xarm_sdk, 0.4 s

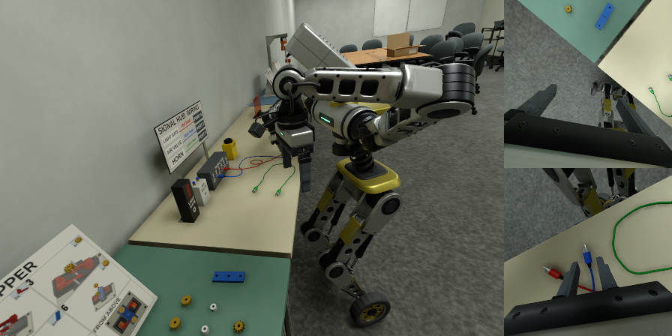R 197 -303 44, -27 22 -94, 63 78 0, 32. L 374 369 306, 0 0 -100, 0 -100 0, 110. Base. Camera 535 848 599, -11 -88 -46, -97 20 -14
right.set_servo_cartesian([196.6, -303.3, 44.4, 179.9, -20.4, 141.2])
right.set_gripper_position(248)
left.set_servo_cartesian([373.8, 369.3, 306.4, 180.0, 0.0, 0.1])
left.set_gripper_position(850)
base.move(0.0, 0.0, 0.0)

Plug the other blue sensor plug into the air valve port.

right.set_servo_cartesian([188.6, -297.6, 16.5, 180.2, -19.8, 141.6])
base.move(0.1, 0.0, 0.0)
